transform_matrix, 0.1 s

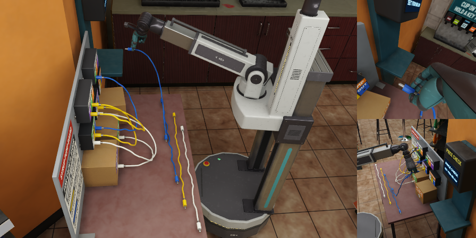R 712 -190 1174, 26 14 -95, 9 -99 -12, 9, tips 15 32 122, 24 58 122, 8 56 124, -8 29 64, -17 31 56. Base. Camera 460 1419 2095, -2 -75 -66, -100 -3 6
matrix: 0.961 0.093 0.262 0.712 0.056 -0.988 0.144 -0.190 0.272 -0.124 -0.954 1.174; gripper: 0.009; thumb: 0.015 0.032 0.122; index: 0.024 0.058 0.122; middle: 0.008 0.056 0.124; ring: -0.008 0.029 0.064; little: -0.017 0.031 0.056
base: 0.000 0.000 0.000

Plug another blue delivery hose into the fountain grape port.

matrix: 0.958 0.159 0.238 0.749 0.110 -0.972 0.206 -0.151 0.264 -0.172 -0.949 1.164; gripper: 0.000; thumb: 0.017 0.053 0.114; index: 0.022 0.049 0.119; middle: 0.006 0.045 0.119; ring: -0.008 0.029 0.063; little: -0.017 0.031 0.057
